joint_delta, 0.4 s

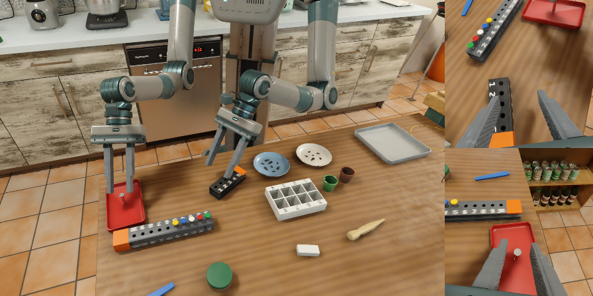R joints 30 -7 5 83 8 -74 157, 801 -153 68, 63 23 -74, 34 -94 0, 39. L joints 22 14 -34 109 -163 84 14, 634 66 53, 52 -24 -82, -43 -90 0, 64. Torso joints 818. Camera 1183 239 608, -74 -22 -64, -29 96 1

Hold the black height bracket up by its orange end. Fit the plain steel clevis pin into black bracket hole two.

R503499501479500517497494 L462563528559539492487495
